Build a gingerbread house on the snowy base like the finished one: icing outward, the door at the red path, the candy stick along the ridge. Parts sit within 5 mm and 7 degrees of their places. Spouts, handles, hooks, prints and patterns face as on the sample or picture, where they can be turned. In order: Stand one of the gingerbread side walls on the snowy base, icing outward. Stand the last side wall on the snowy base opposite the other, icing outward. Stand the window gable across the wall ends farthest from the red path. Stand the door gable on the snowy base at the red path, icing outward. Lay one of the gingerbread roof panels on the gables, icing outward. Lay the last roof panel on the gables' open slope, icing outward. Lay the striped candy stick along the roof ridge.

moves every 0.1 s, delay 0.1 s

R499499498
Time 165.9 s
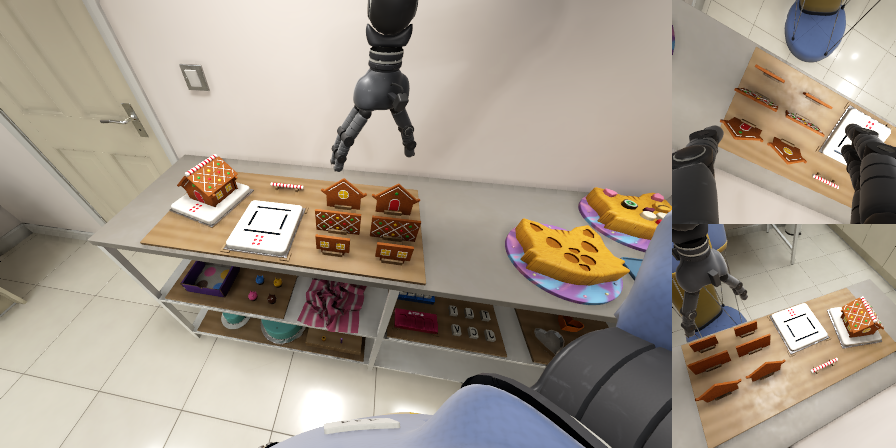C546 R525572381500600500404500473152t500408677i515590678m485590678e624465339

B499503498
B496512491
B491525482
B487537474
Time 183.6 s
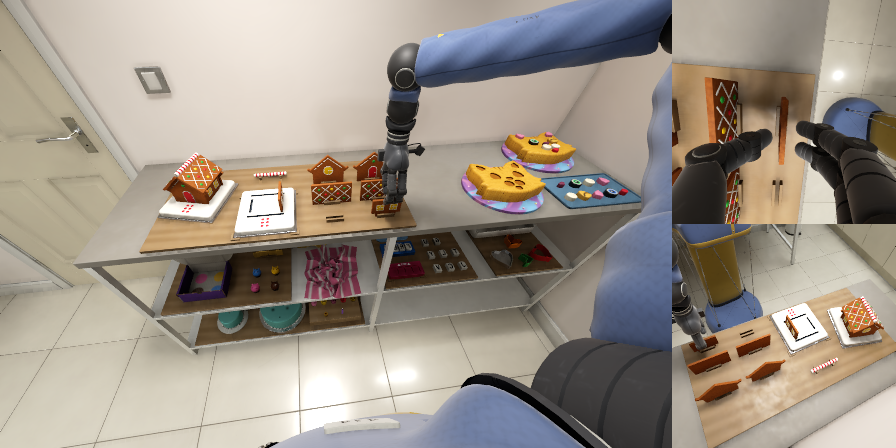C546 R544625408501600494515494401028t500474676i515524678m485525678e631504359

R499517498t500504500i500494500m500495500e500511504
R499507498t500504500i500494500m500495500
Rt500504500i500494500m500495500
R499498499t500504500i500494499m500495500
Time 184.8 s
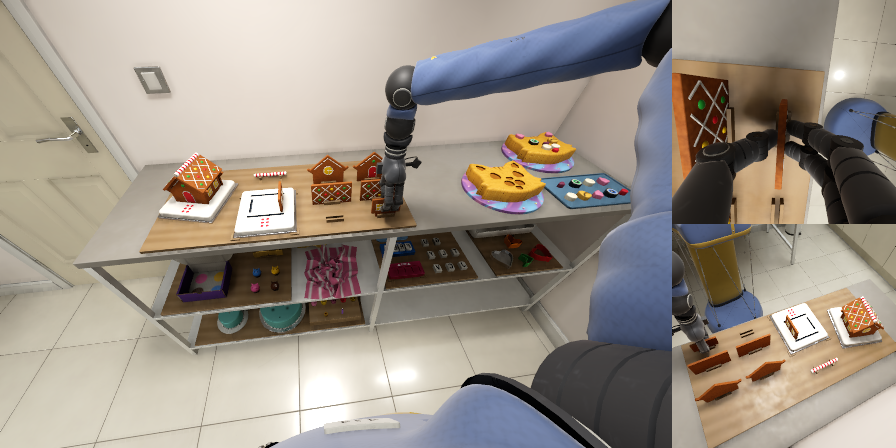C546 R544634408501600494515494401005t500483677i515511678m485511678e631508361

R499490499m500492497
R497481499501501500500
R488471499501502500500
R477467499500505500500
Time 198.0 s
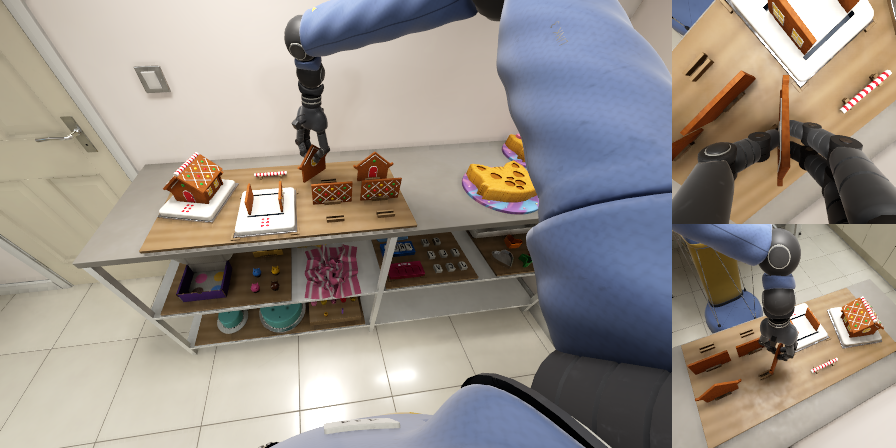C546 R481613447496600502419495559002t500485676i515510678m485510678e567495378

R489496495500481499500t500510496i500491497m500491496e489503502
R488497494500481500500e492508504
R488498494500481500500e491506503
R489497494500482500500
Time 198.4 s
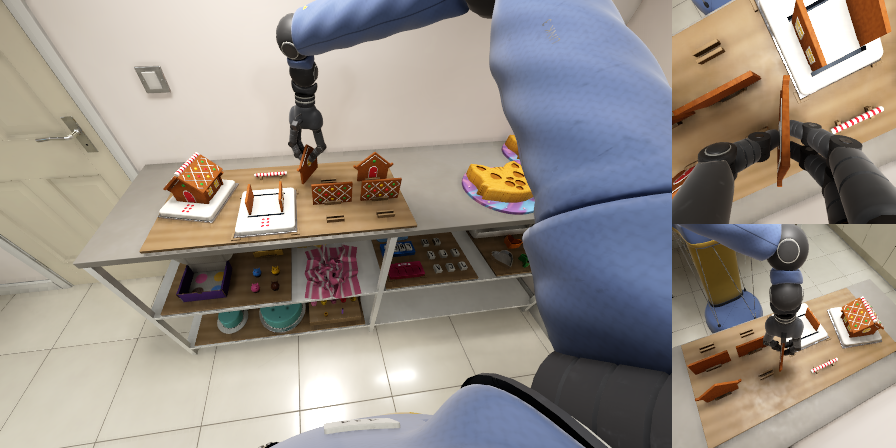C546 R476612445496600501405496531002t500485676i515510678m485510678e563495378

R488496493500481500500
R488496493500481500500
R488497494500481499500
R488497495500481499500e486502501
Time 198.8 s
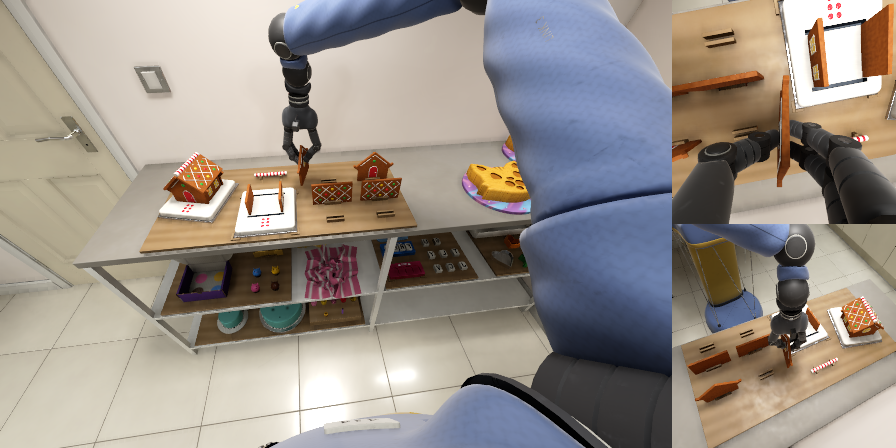C546 R472611443496600500400496507002t500485676i515510678m485510678e560493377

R488498494500481500500e490507503
R489498494500482500500e491506502
R489498494501482500500
R488496494501481500500
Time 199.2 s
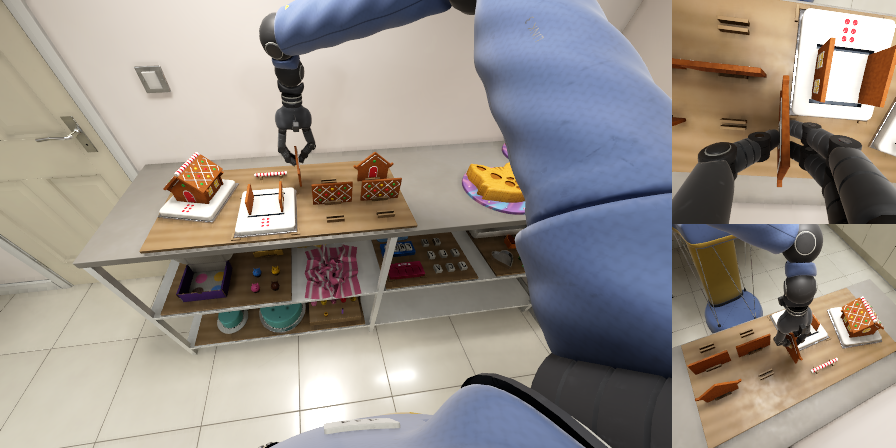C546 R467611441496600499402496480002t500485676i515510678m485510678e556493377

R488497494500481499500
R488498494500481499500e485503501
R488499494500481500500e488509504
R488499494500481500500e489507502
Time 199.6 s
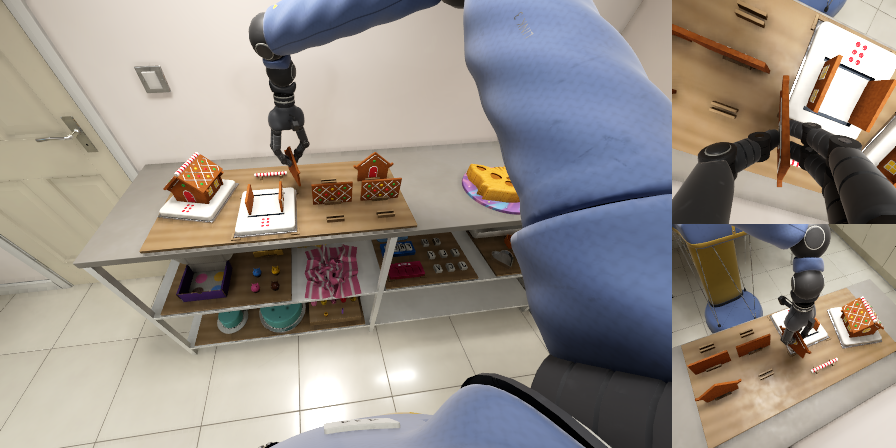C546 R462611440497600498412497453002t500485676i515510678m485510678e550491377

R489498494500482500500
R488497494501481500500
R488497494501481500500
R488498493500481500500
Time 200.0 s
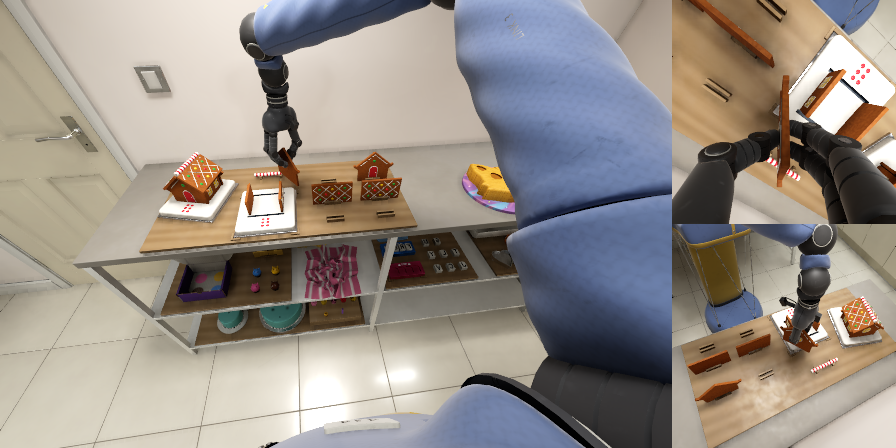C546 R458610438498600498428497431002t500485676i515510678m485510678e546491376

R488499494500482500500e485503500
R488499494500482500500e487507502
R488499494501481500500e487506502
R488499494501481500500
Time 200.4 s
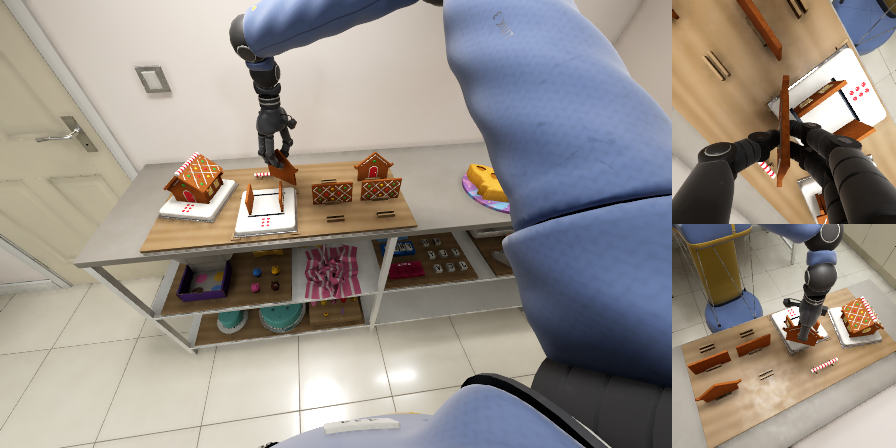C546 R452611435499600497452497412002t500485676i515510678m485510678e541491375

R488499494501481499500
R488499494500481499500e485504499
R488499493500481500500e488509502
R489501494500481500500e490508501
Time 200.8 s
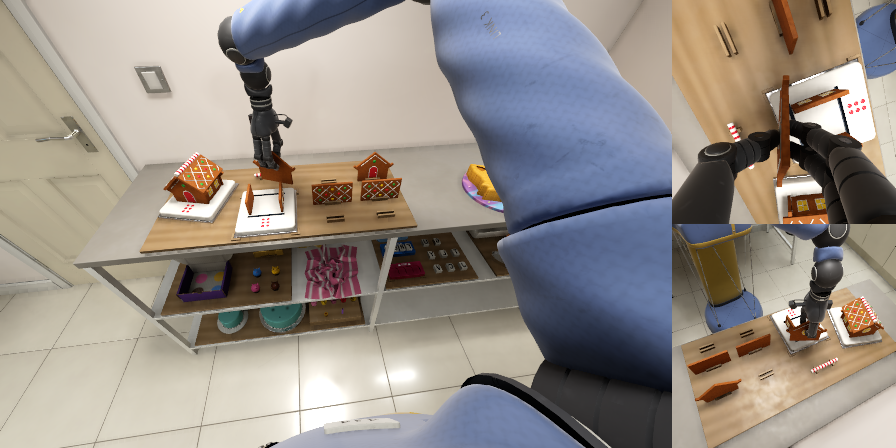C546 R448611433500600497479497402002t500485676i515510678m485510678e536491375

R489501494501482500500e486501498
R488501494501482500500e484499497
R487502493500483500500
R489505494500488500500
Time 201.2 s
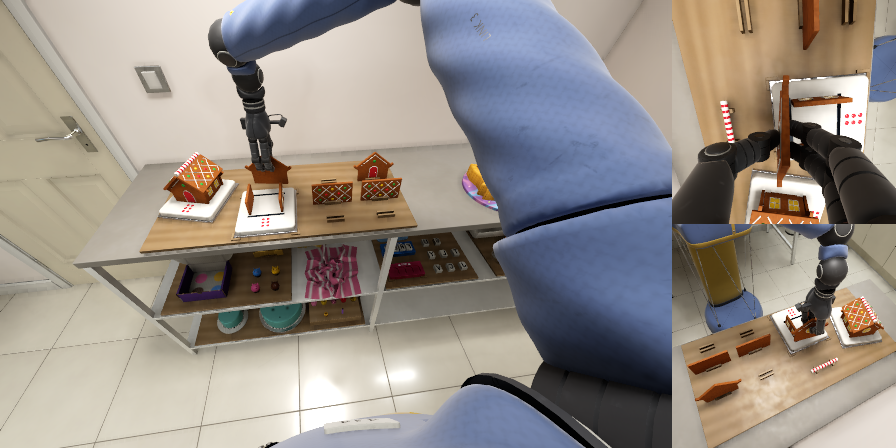C546 R444612431500600498503498400002t500485676i515510678m485510678e532490373

R492506495500493500500
R495504497
R498501498
R499499498
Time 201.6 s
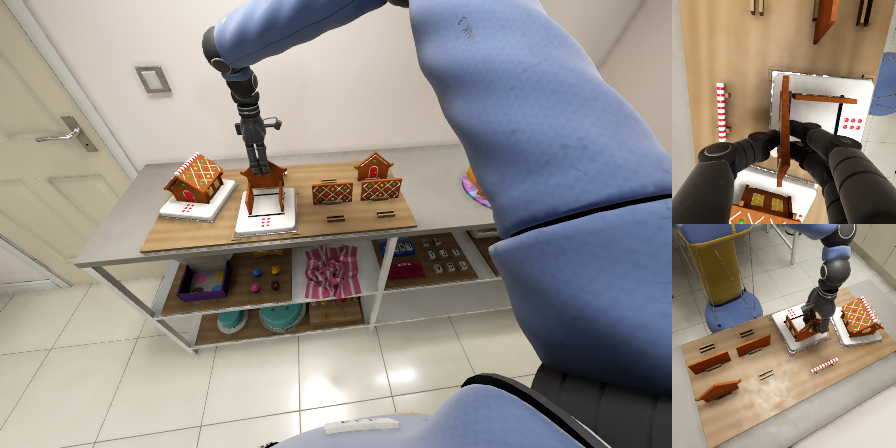C546 R440615430501600497516497401002t500485676i515510678m485510678e529491373

hold
hold
hold
R500502496499500501500
R502505494497500502500
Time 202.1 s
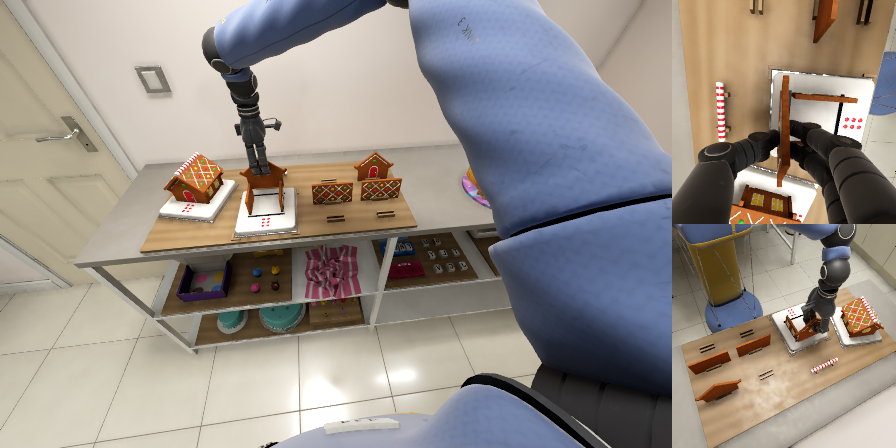C546 R440615430501600498515497401002t500485676i515510678m485510678e529491373

R503507493496501503500
R502508494497501503500
R501507495
R500505497499500500500
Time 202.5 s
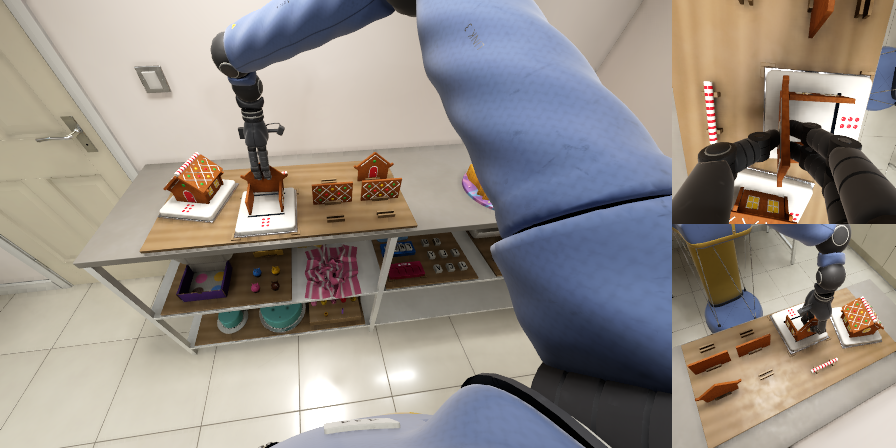C546 R441618428497600493515494401002t500485676i515510678m485510678e533494375

R499503498
R500504499
R500504499
R500504499501500499500
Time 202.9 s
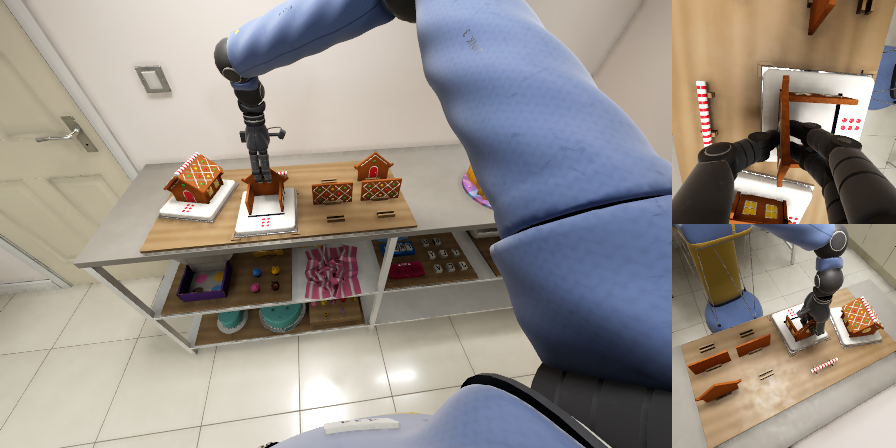C546 R441621427497600492515493401002t500485676i515510678m485510678e533496376

R498504498501500497500
R496504498
R496504498500500497500
R498504499
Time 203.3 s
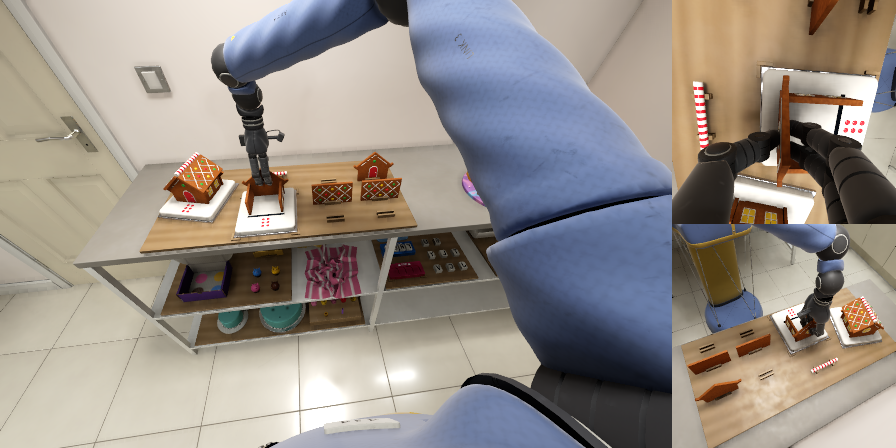C546 R441623427499600493514493401002t500485676i515510678m485510678e530497376

hold
hold
hold
R500501498t500505498i500495498m500496498
R500502498t500499500i500499500m500499500
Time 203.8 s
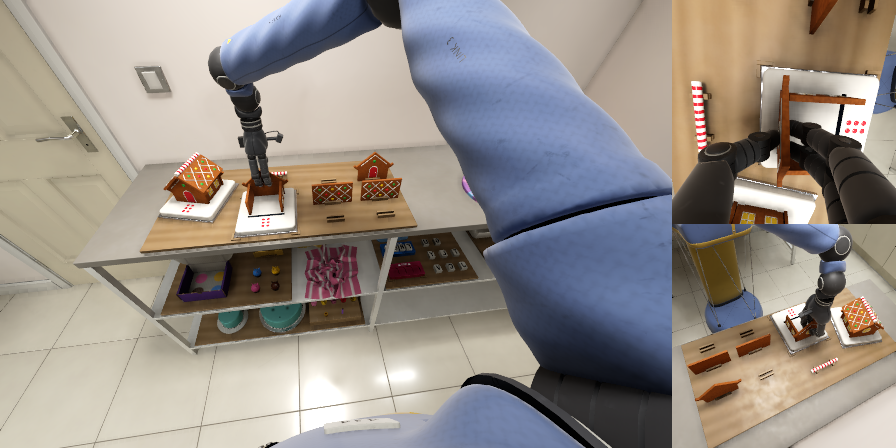C546 R440624427501600493514493401002t500485676i515510678m485510678e528497376

Rt500498500i500502500m500501500
Rt500498500i500503500m500503500
Rt500497500i500504500m500504500
Rt500492500i500511500m500510500
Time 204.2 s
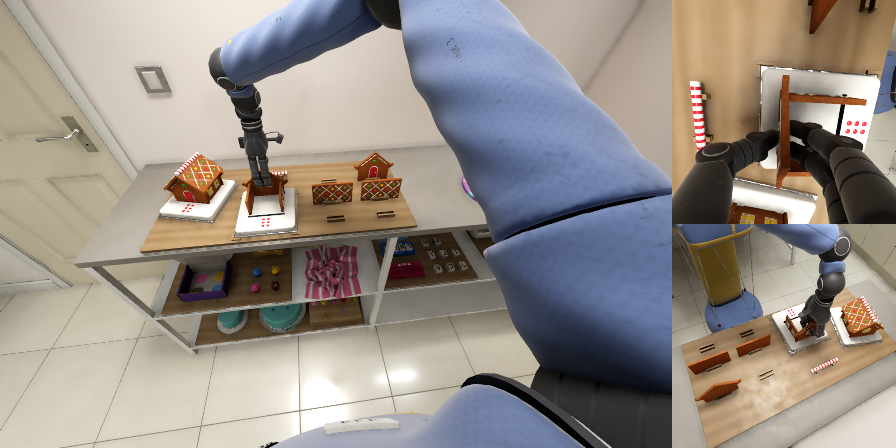C546 R441625427501600493514493401007t500482676i515512678m485512678e528498376

Rt500493500m500509500
Rt500497500m500507500
hold
R499494499t500492500i500509499m500509500
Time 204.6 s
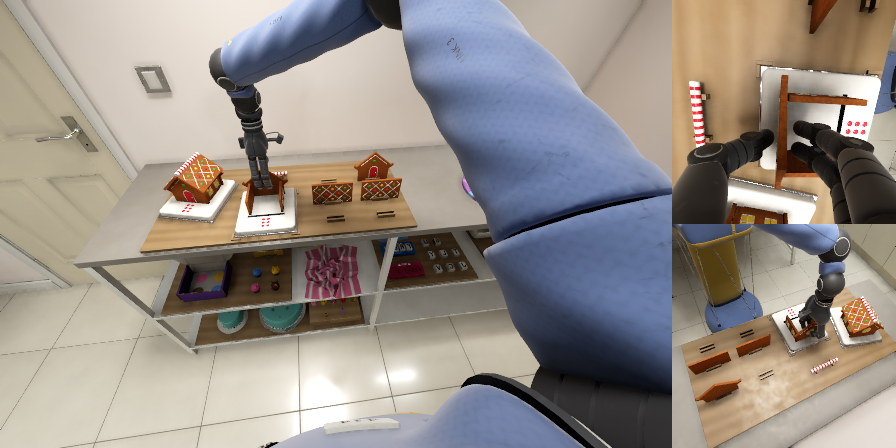C546 R441625427501600493514493401023t500476676i515522678m485521678e528498376

R499485499
R499472499i500506500m500507500
R500460498
R506456500e501476489
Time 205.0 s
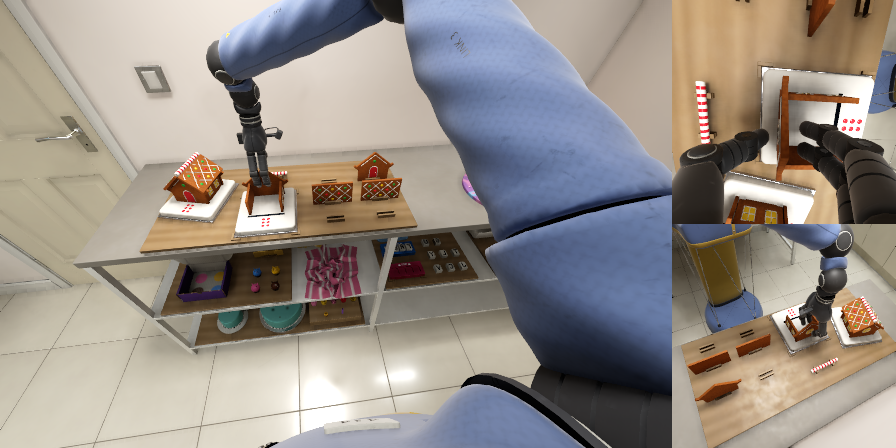C546 R441619427501600493514493401038t500468676i515530678m485529678e529495375

R515459503
R529469509
R541482513
R549491515e537504508
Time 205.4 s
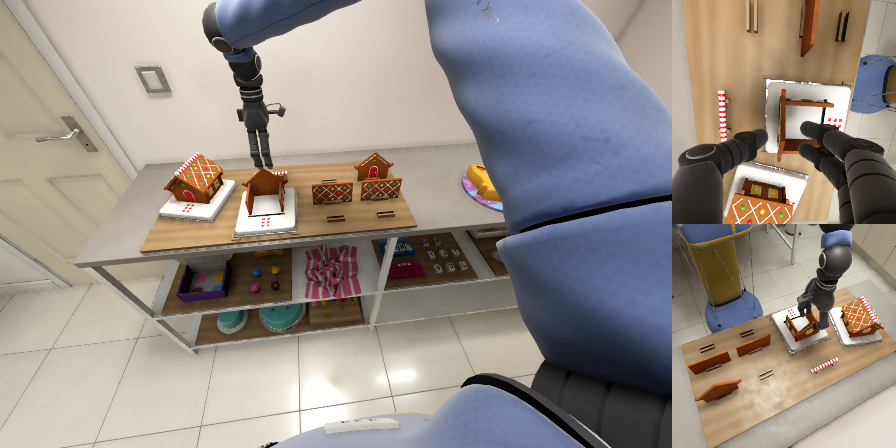C546 R449602430501600493514493401040t500468676i515530678m485531678e538483371

R550494515e540507508
R549496514501500499500
R549496514501500499500
R548496514
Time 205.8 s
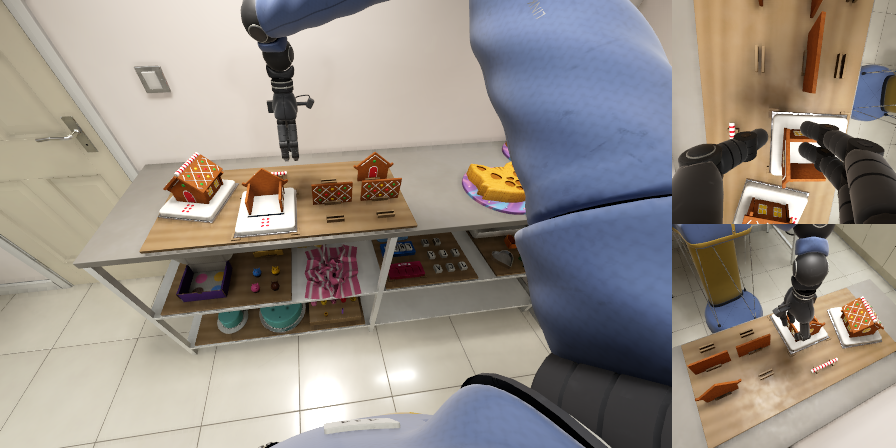C546 R470600437501600494514494401040t500468676i515530678m485531678e554483373

R549497515
R549498514
R549498514e526500498
R549499514e526503499
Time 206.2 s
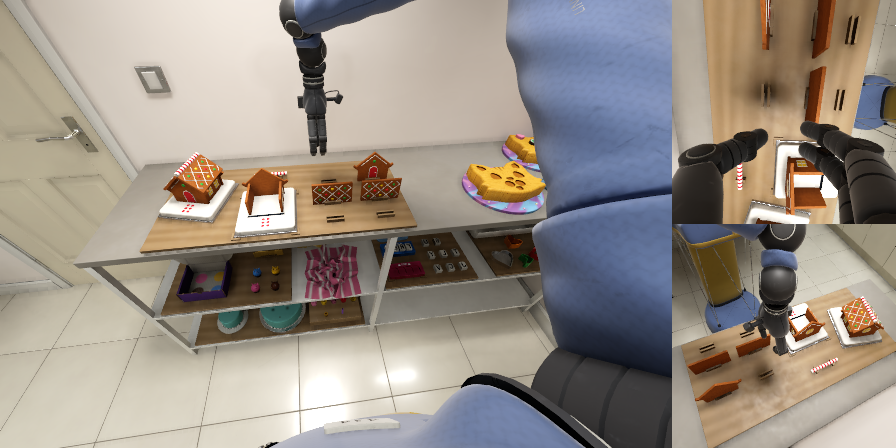C546 R491600444501600493514493401040t500468676i515530678m485531678e568483372

R548499514e530513503
R549501515501500499500
R550502515
R548501514
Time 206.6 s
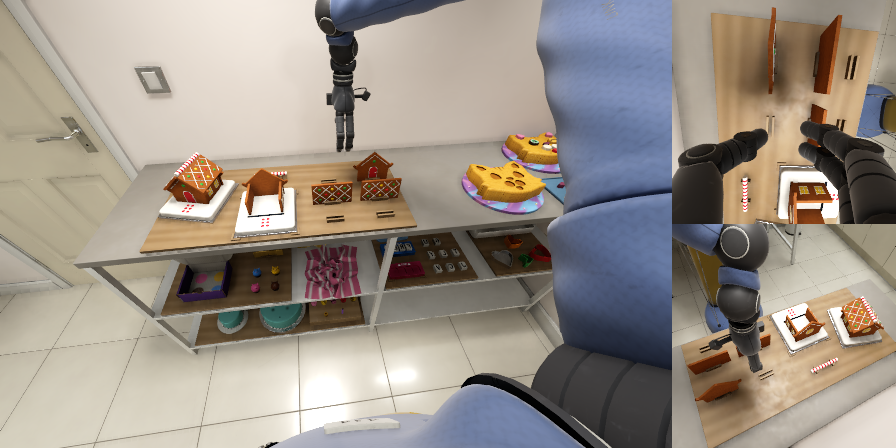C546 R512601451501600494514494401040t500468676i515530678m485531678e582486372

R546502513
R542504512
R535506510
R524506507
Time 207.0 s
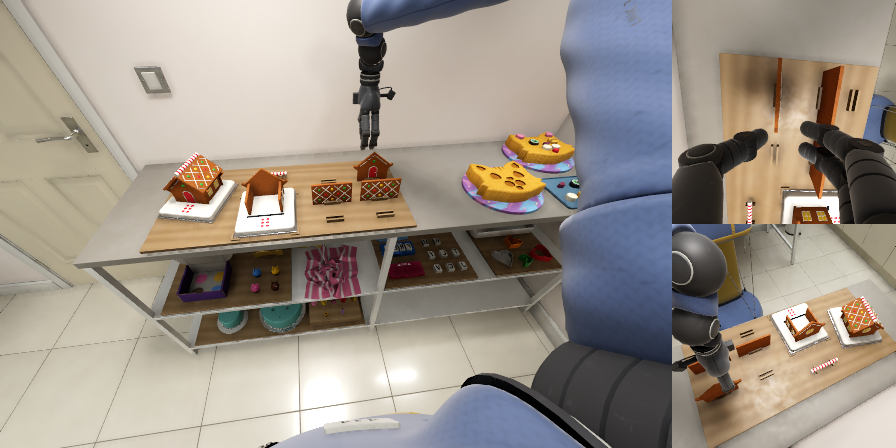C546 R529602456501600494514494401040t500468676i515530678m485531678e589488371

R514506504
R506504501
R502501499
hold
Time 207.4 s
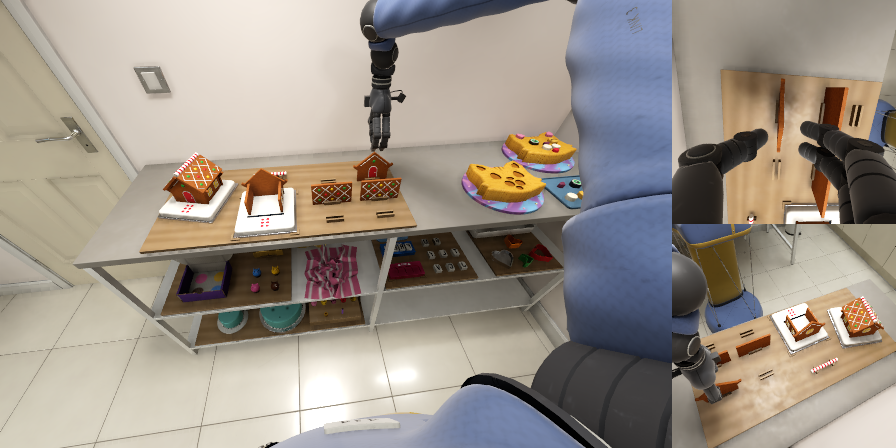C546 R537606459501600494514494401040t500468676i515530678m485531678e592490371

hold
hold
R499499499
hold
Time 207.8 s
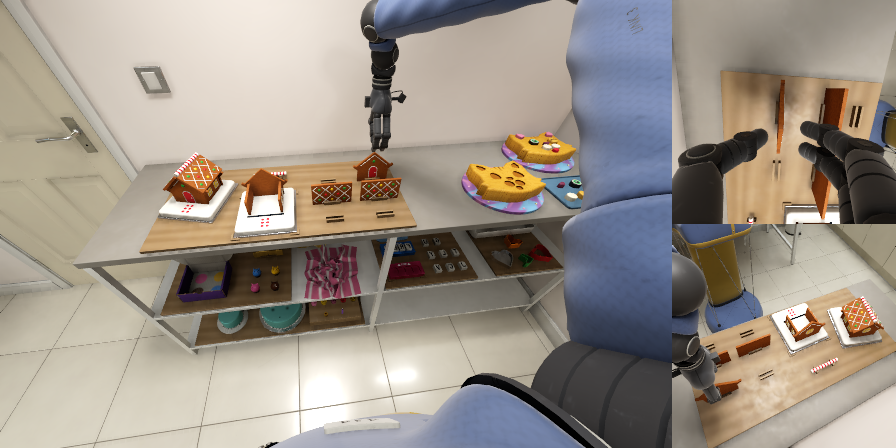C546 R537606459501600494514494401040t500468676i515530678m485531678e592490371

hold
hold
R499505499t500504500i500495500m500495500
R499514500501501501500e504521509
R499526501t500504500i500495500e506528511
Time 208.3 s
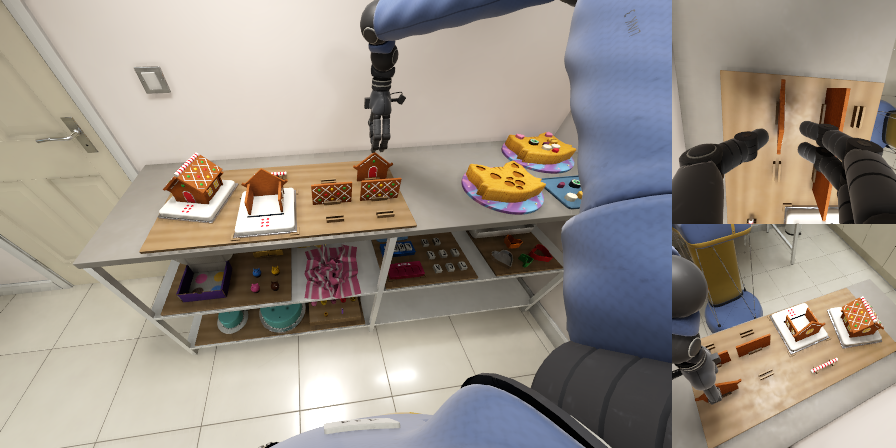C546 R537608459501600495514495401034t500471676i515527678m485527678e593492372

R500534500t500504500i500495500m500495500
R500534499t500504500i500495500
R499529498t500504500i500495500m500495500
R499521498t500504500i500495500m500495500
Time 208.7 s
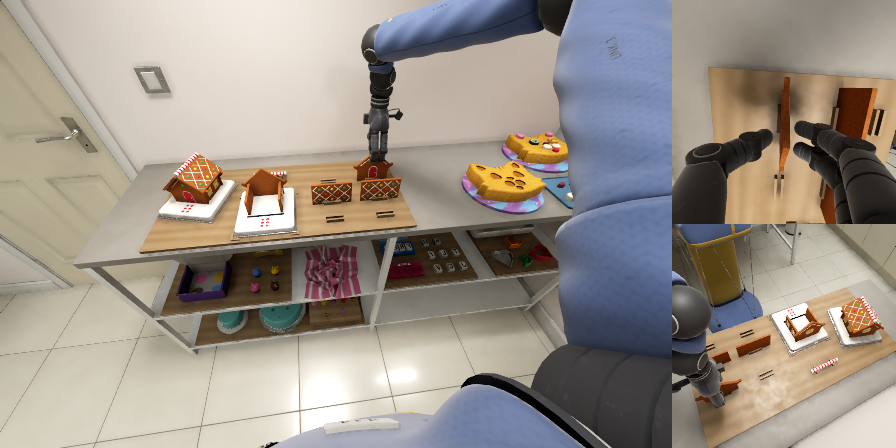C546 R537623460501600495514495401024t500475676i515521678m485522678e595501375

R499513498t500504500i500495500m500495500e500517506
Rt500504500i500495500m500495500e500513505
R500501499t500504500i500495500m500495500
Rt500504500i500495500m500495500
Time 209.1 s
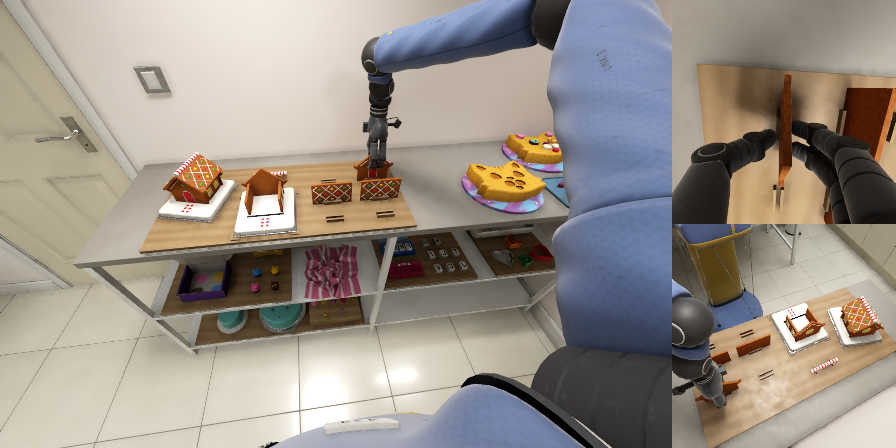C546 R537627460500600495514495401013t500480676i515515678m485516678e596505376

Rt500504501i500495500m500495500
Rt500504501i500495500m500495500
Rt500504500i500495500m500495500
Rt500501500i500499500m500499500
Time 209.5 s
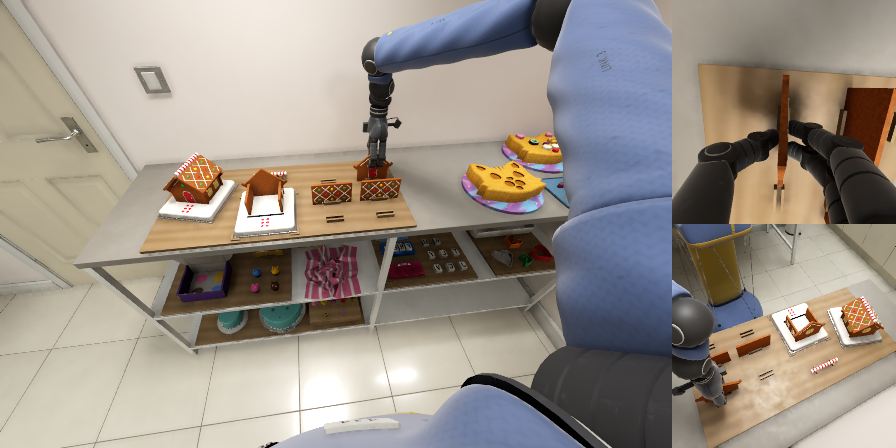C546 R537627460500600495514495401005t500484677i515511679m485512678e596505376

Rt500505498i500496498m500497499
Rt500510496i500493497m500494497
Rt500513494i500491496m500491496
Ri500491496
Ri500490496m500491496
R499497498
R500497498
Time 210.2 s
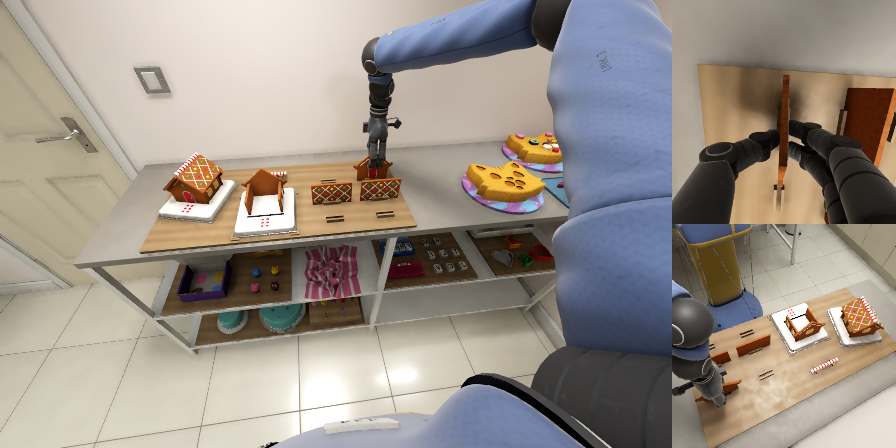C546 R537627460500600495514495401002t500486676i515510678m485511678e596505376

R500497498
hold
hold
R499489499
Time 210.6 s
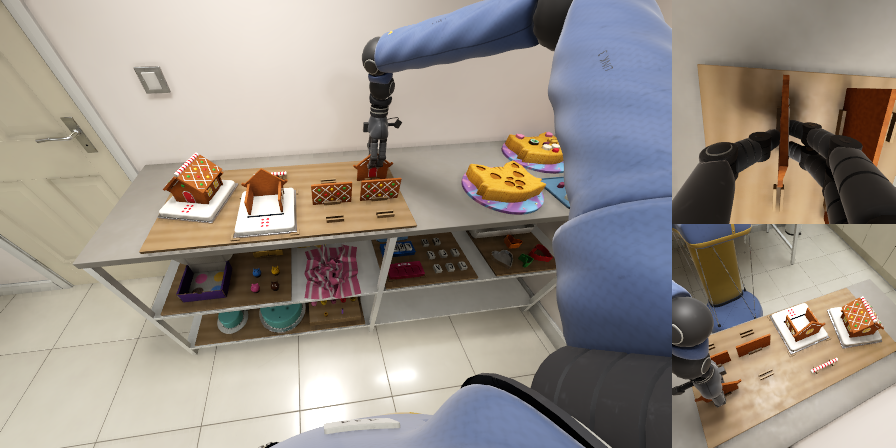C546 R537627459500600495514495401002t500486676i515510678m485511678e596505376

R498478498
R496465496
R492457493
R482454487
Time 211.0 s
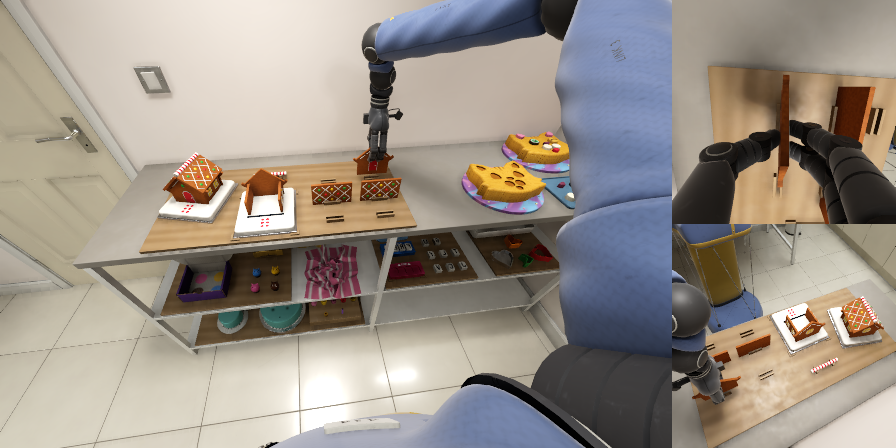C546 R536617459500600495514495401002t500486676i515510678m485511678e596501374

R473457481
R466462477500500500500e487481495
R463468475e487484496
R460472473e487487497
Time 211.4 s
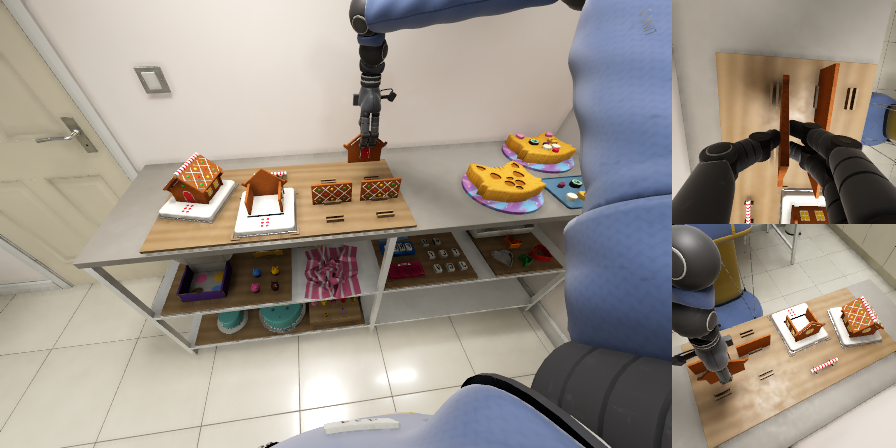C546 R523598450500600496514496401002t500486676i515510678m485511678e593489371

R460476472500500501500e487488498
R459479471
R457480470e481485497
R457483471499500501500e477481495
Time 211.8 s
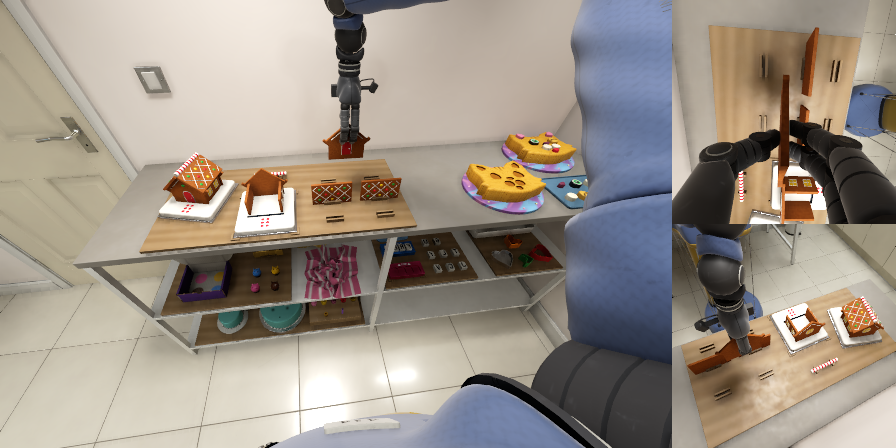C546 R508591440499600497514497401002t500486676i515510678m485511678e590485369

R455484469e477484496
R455488469500500501500e480492500
R455491469e481497502
R456494469e480500503
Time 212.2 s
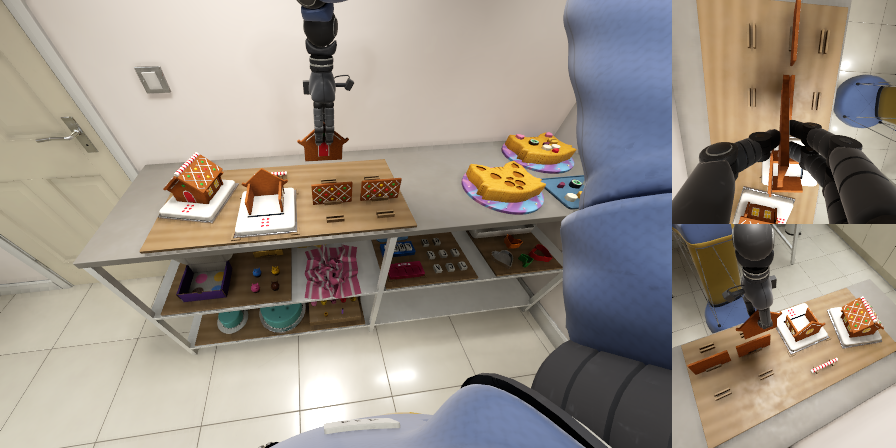C546 R490585428499600497514497401002t500486676i515510678m485511678e581477367

R455496468500500501500e478501504
R455499469e477502505
R455503469e475504505
R455508469500500501500e474507506
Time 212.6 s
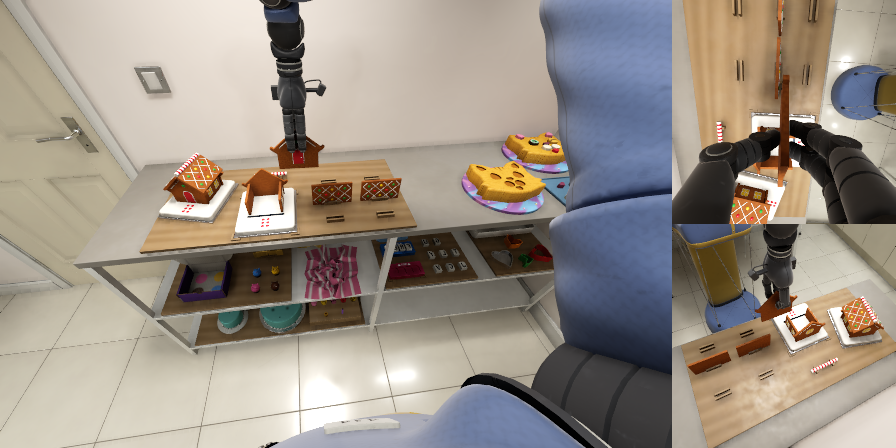C546 R472585415498600497514497401002t500486676i515510678m485511678e571476368

R456513470e474511508
R460519472e475514510
R463526474500501501500e476517510
R469533477e479521511
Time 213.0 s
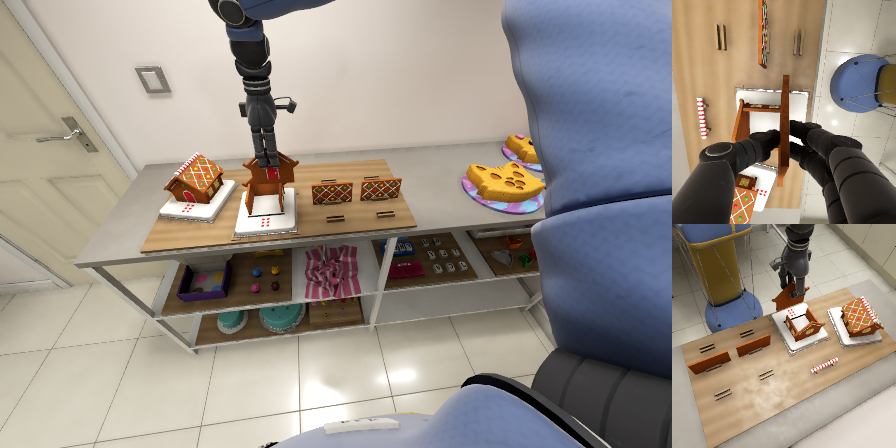C546 R454592403498600497513498401002t500486676i515510678m485511678e560479371

R476538482500500502500e482525513
R484537489
R491532494
R496524496
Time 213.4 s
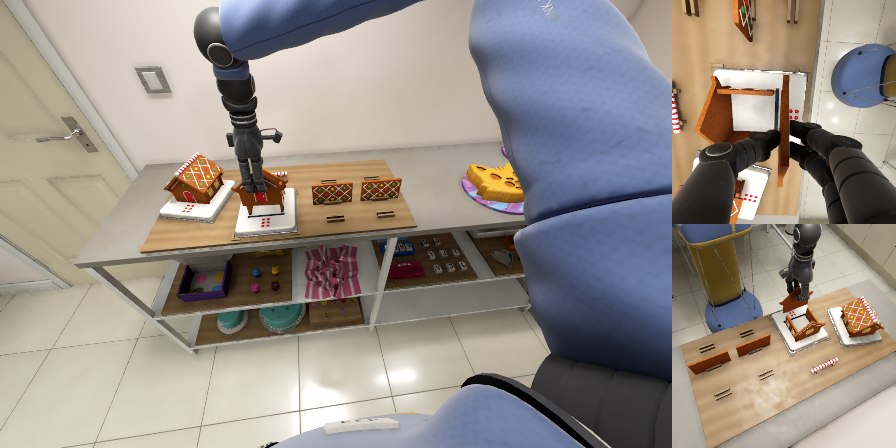C546 R445608397496600497513498401002t500486676i515510678m485511678e552488375

R498515497
R499507498
hold
R500499499
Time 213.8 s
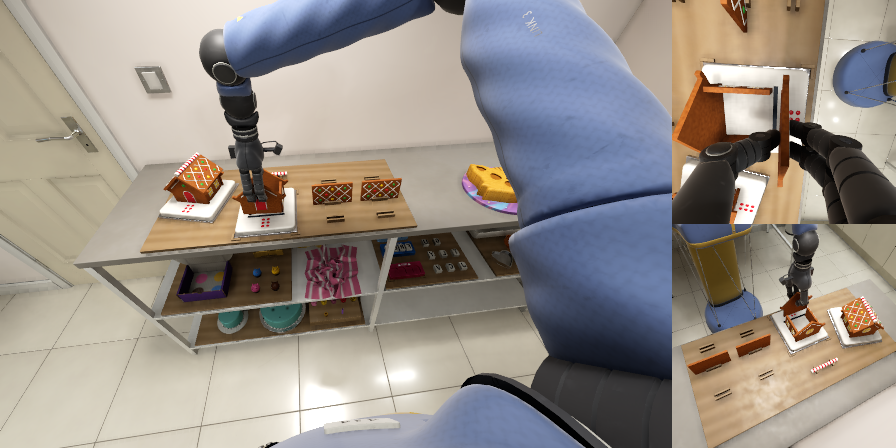C546 R445614396496600497513498401002t500486676i515510678m485511678e551493377

hold
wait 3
R500502503
R500506507499500499500
R500509508498500499500
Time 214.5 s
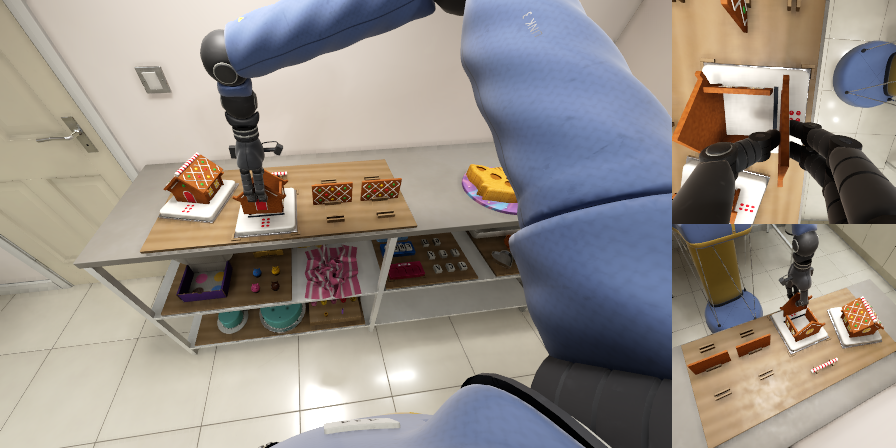C546 R445615397496600497513498401002t500486676i515510678m485511678e550494378

R499509507
R499507504
R500504501
R500503499t500511496i500489495
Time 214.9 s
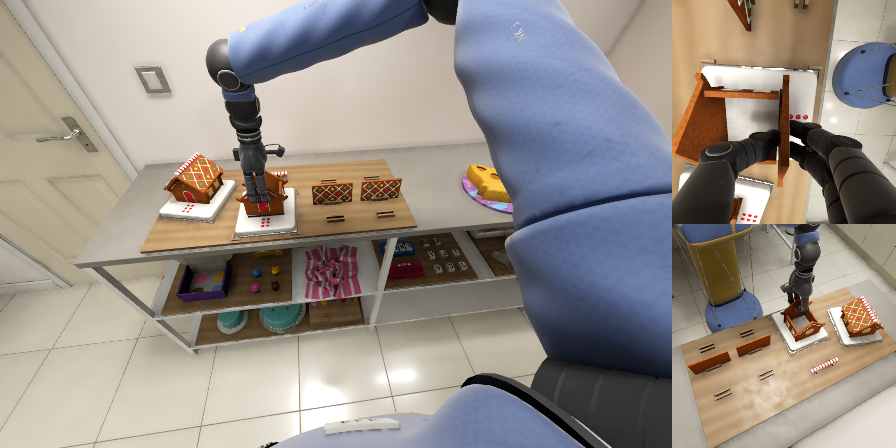C546 R445619400496600495513495401002t500486676i515510678m485511678e549497379

R501504499
R500505499
R499505499500500498500
R498506498500500497500
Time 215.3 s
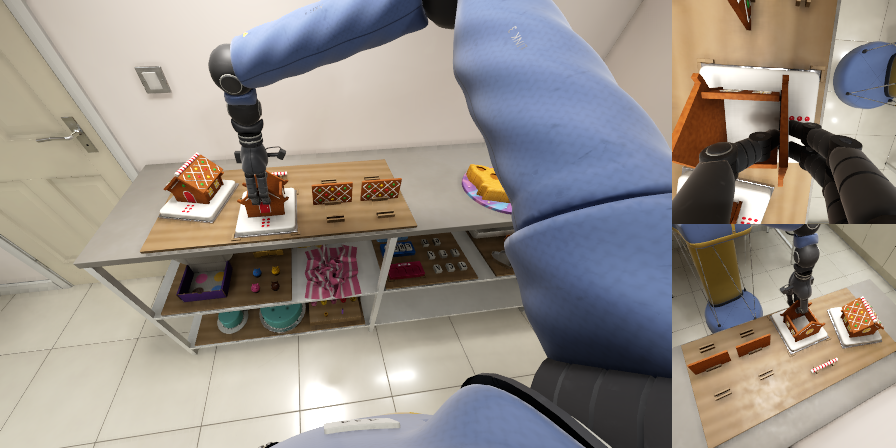C546 R445621400496600495513496401002t500485676i515510678m485511678e549498379

R497507498500500497500e485502499
R498507498500500498500
R498503499501500498500
R499501499
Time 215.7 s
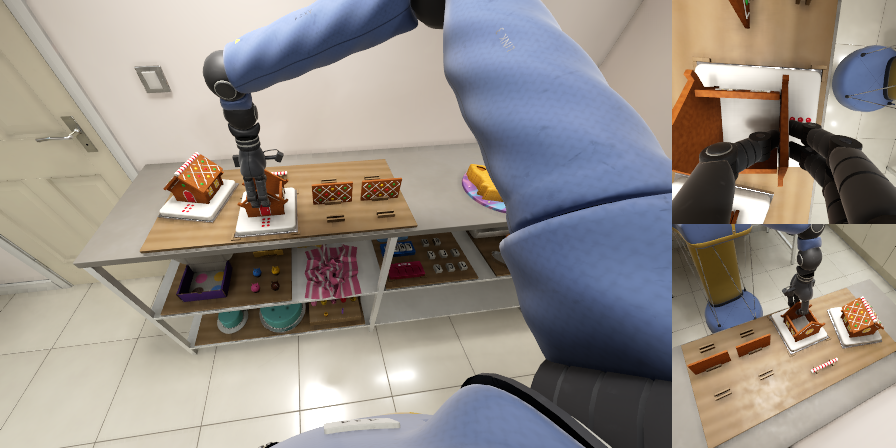C546 R444624400500600495513495401002t500485677i515510678m485511678e544498379

R499500498
hold
hold
hold
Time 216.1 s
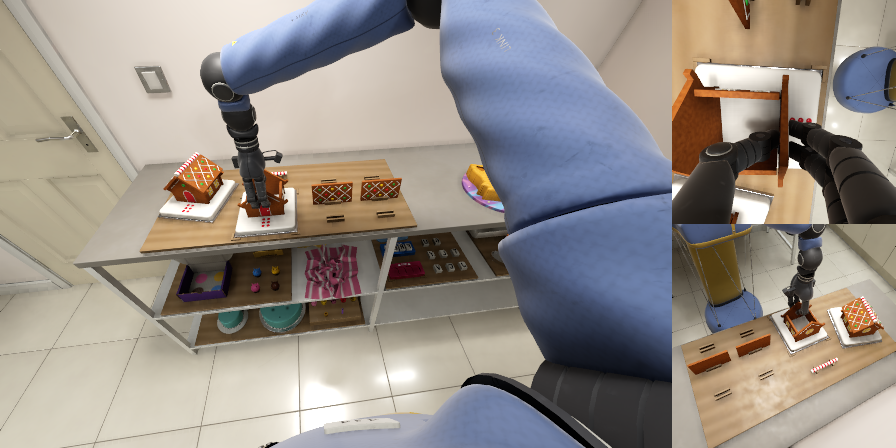C546 R444624400501600496513496401002t500485677i515510678m485511678e543498379

R499501499t500507498i500493498m500494498
Rt500502499i500498499m500499499
Rt500499500i500501500m500501500
Rt500498500i500502500m500502500
Rt500497500i500503500m500503500
Rt500495500i500507500m500506500
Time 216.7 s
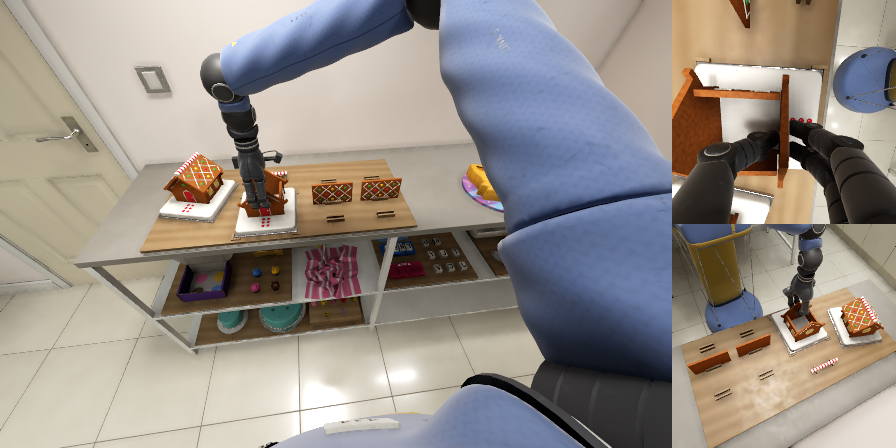C546 R444624400501600496513496401007t500483677i515512678m485513678e543498379

Rt500492500i500510500m500509500
Rt500495500
hold
R500495499t500495500i500506500m500507500
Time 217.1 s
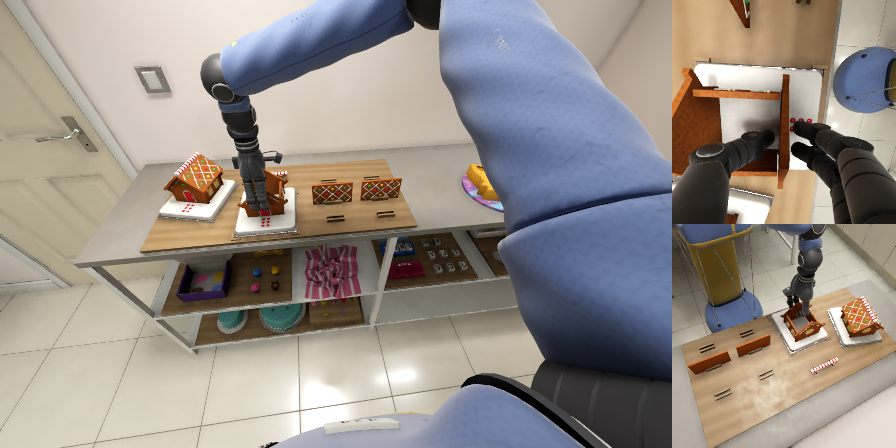C546 R444624400501600496513496401022t500476677i515521678m485521678e543498379

R500487499t500487500i500513500m500514500
R499474498t500480500i500521500m500521500
R499460498t500476500i500525500m500525500
R502455499499501501500t500474500i500527500m500526500
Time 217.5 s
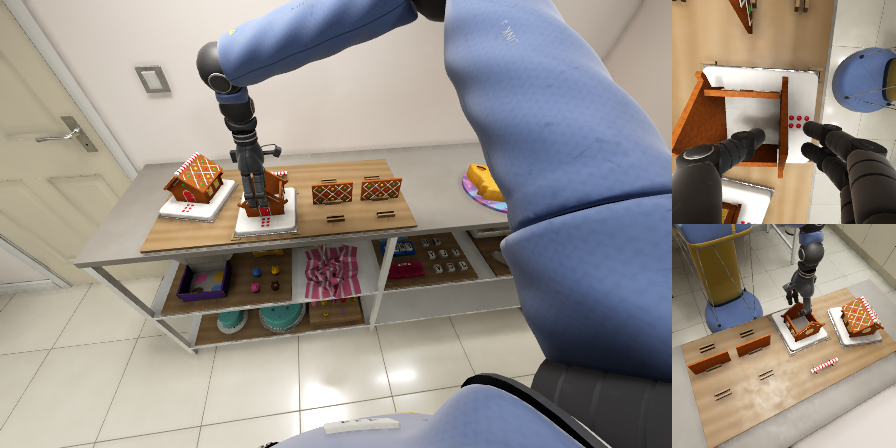C546 R444615400501600496513496401063t500456677i515542679m485542678e545493376

R509463500499504502500t500474500i500527500m500527500e518484494
R515475501500508504500t500474499i500525499m500524499e530492498
R520490502500513506500t500474499i500524499m500522500e542506504
R522500503500516508500t500478500i500518501m500524500e549515507
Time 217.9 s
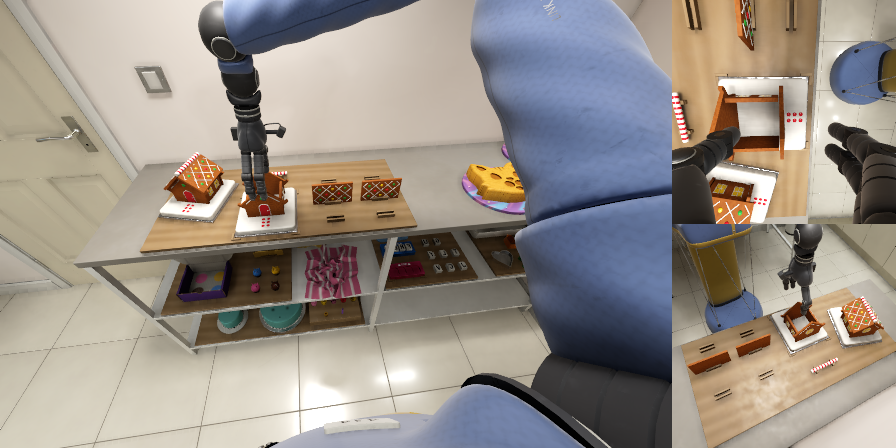C546 R450604401494600496502496400130t500422677i515575678m485574678e557489376

R522504502501517509500t500486500i500510501
R521504501501517509500t500496500i500508499
R521505500502517508500t500497499i500505499m500501500
R520504501503517508500t500499500
